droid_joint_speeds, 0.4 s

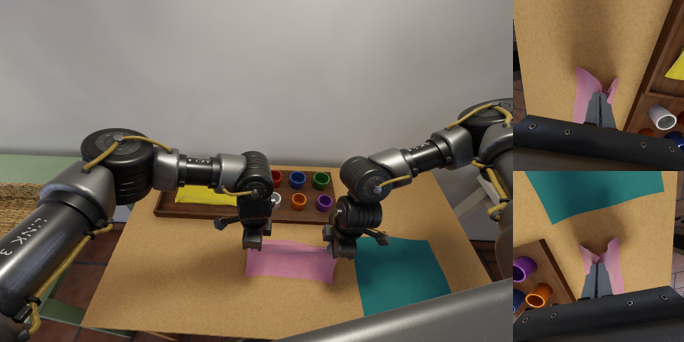R joints 78 44 -118 129 -64 -29 98, 334 -278 894, 1 3 -100, -95 30 0, 2. L joints 78 -12 -109 84 -72 -10 79, 401 -68 893, 0 0 -100, 95 -31 0, 1. Torso joints 855. Base. Head -12 50. Camera 126 -16 1546, 63 -13 -77, -21 -98 0

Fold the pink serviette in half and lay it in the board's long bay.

[0.56, 0.02, 0.15, 0.09, -0.23, 0.57, 0.15, 1.00, 0.47, 0.03, 0.12, -0.01, -0.06, 0.41, -0.05, 1.00, -0.002, 0.000, 0.000, 0.000, 0.00, 0.00]
